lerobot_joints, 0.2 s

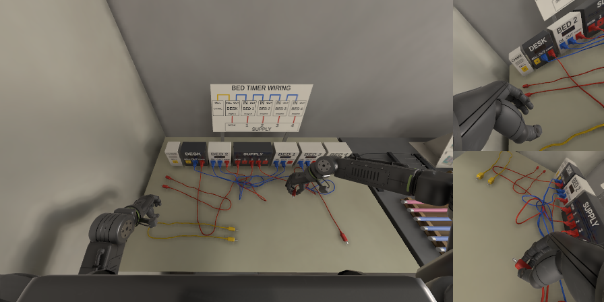R joints 73 63 -112 93 104 -41 -44, 415 -302 71, -24 -17 -95, 41 87 -26, 8, tips 14 30 104, 19 52 106, 4 51 105, -11 46 102, -23 47 92. L joints -33 13 11 140 17 -70 16, 322 260 121, 2 -14 -99, -99 -17 0, 28, tips 13 -19 104, 17 -60 105, 3 -59 105, -11 -60 102, -23 -62 91. Torso joints 837. Base. Head 0 50. Camera 129 -1 703, 64 0 -77, 0 -100 0
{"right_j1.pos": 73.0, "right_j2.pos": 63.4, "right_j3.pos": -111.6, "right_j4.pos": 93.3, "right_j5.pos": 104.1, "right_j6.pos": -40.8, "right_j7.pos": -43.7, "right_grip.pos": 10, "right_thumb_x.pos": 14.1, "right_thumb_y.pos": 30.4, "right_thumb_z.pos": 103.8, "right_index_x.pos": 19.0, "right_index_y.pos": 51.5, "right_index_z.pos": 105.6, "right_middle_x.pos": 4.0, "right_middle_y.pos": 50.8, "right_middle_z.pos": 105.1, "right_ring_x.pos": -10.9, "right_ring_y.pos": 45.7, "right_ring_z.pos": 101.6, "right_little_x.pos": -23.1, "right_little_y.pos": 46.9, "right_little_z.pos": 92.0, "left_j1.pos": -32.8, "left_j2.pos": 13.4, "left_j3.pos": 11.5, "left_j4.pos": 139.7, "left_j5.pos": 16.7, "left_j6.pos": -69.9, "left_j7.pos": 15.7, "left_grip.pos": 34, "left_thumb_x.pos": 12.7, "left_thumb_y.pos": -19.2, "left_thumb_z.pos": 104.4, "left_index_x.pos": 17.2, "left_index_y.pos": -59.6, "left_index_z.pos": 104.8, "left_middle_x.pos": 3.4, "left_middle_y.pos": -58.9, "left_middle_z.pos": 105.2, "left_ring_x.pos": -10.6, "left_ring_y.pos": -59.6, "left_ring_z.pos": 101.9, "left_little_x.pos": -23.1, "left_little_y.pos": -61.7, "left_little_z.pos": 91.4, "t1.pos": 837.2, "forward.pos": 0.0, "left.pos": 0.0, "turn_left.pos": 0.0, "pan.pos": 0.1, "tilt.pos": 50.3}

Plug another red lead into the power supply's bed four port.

{"right_j1.pos": 77.8, "right_j2.pos": 55.7, "right_j3.pos": -116.5, "right_j4.pos": 90.6, "right_j5.pos": 95.1, "right_j6.pos": -38.6, "right_j7.pos": -14.8, "right_grip.pos": 0, "right_thumb_x.pos": 15.8, "right_thumb_y.pos": 57.2, "right_thumb_z.pos": 90.7, "right_index_x.pos": 17.0, "right_index_y.pos": 36.1, "right_index_z.pos": 99.0, "right_middle_x.pos": 4.1, "right_middle_y.pos": 43.0, "right_middle_z.pos": 101.8, "right_ring_x.pos": -10.4, "right_ring_y.pos": 42.6, "right_ring_z.pos": 100.2, "right_little_x.pos": -23.2, "right_little_y.pos": 46.9, "right_little_z.pos": 92.1, "left_j1.pos": -32.9, "left_j2.pos": 13.4, "left_j3.pos": 11.5, "left_j4.pos": 139.6, "left_j5.pos": 16.7, "left_j6.pos": -69.8, "left_j7.pos": 15.7, "left_grip.pos": 34, "left_thumb_x.pos": 12.6, "left_thumb_y.pos": -19.3, "left_thumb_z.pos": 104.4, "left_index_x.pos": 17.2, "left_index_y.pos": -59.5, "left_index_z.pos": 104.8, "left_middle_x.pos": 3.4, "left_middle_y.pos": -59.3, "left_middle_z.pos": 104.7, "left_ring_x.pos": -10.5, "left_ring_y.pos": -59.6, "left_ring_z.pos": 101.9, "left_little_x.pos": -23.1, "left_little_y.pos": -61.7, "left_little_z.pos": 91.4, "t1.pos": 837.7, "forward.pos": -0.2, "left.pos": -0.1, "turn_left.pos": 0.0, "pan.pos": 0.0, "tilt.pos": 50.3}
